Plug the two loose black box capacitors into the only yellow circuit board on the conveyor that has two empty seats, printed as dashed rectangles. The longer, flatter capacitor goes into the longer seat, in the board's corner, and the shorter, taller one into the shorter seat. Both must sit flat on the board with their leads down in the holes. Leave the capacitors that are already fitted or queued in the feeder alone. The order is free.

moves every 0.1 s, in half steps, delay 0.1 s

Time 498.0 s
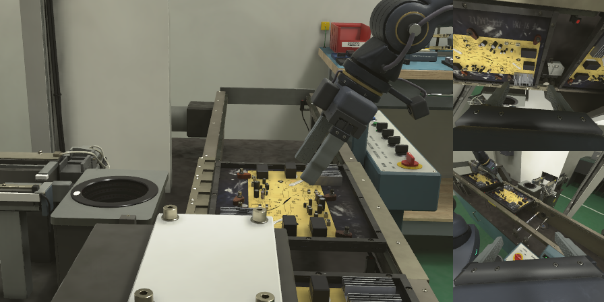C517 R608535587430554454436480575110e712481573 L527565451450587501497500400094e627481453

L518448499e537500504
L516460500e529500502
L511468499e522500502
L508480499e513500503
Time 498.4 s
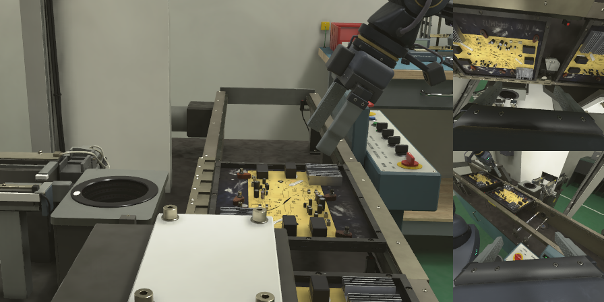C517 R608535587430554454436480575110e712481573 L530556451450587502497500400110e634481454

L506492499
hold
hold
L501498498
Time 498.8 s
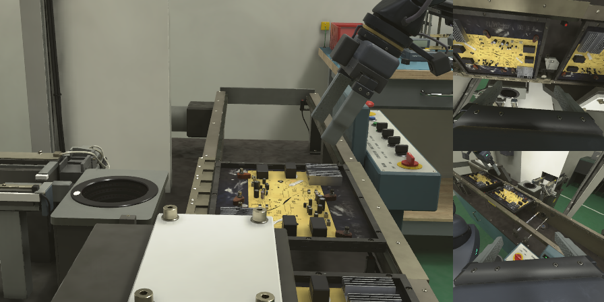C517 R608535587430554454436480575110e712481573 L531554451450587502497500400110e635481454

hold
hold
hold
hold
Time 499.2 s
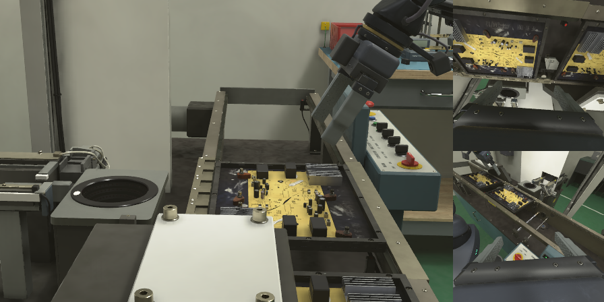C517 R608535587430554454436480575110e712481573 L531554451450587502497500400110e635481454

hold
hold
hold
hold
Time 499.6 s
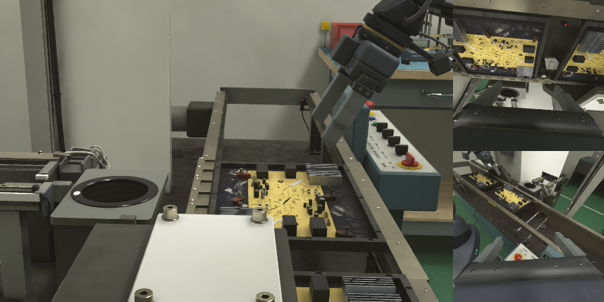C517 R608535587430554454436480575110e712481573 L531554451450587502497500400110e635481454

done
